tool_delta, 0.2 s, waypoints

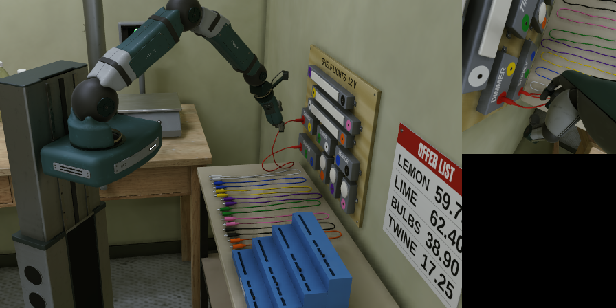R 193 629 1740, 37 44 82, 14 85 -51, 20, tips 17 23 106, 17 71 108, 6 44 74. Base. Camera 854, 1 41 91, 100 -2 0

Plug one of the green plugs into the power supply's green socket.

R479517469501483474501t499500500i500500500m500500500 B500500500
